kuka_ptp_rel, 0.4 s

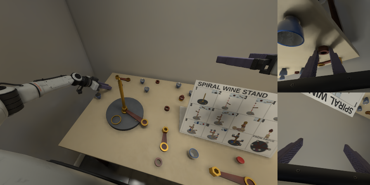R joints 118 77 -108 122 62 -34 41, 579 -252 385, 86 36 -36, -39 92 0, 128. L joints 62 54 -85 55 129 -31 -59, 660 403 19, 62 -36 -70, 50 87 0, 33. Torso joints 391. Base. Head 14 46. Camera 148 20 561, 68 17 -72, 25 -97 0

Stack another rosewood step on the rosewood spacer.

R: PTP_REL {A1 -0.85, A2 6.73, A3 -1.31, A4 4.29, A5 10.58, A6 -0.23, A7 -13.85}
R: GRIP(88.0)
L: PTP_REL {A1 7.38, A2 6.74, A3 -5.51, A4 13.45, A5 -8.89, A6 1.75, A7 14.15}
L: GRIP(22.7)
